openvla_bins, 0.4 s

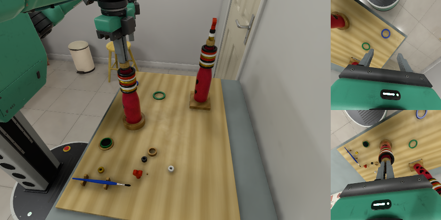R -126 -155 527, 0 72 69, 39 -64 67, 5. L -146 -318 746, -2 73 69, -23 -67 70, 70. Base. Camera 542, 1 -73 -69

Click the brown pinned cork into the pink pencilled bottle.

128 134 134 128 128 128 0 128 128 128 128 128 128 163 128 128 128
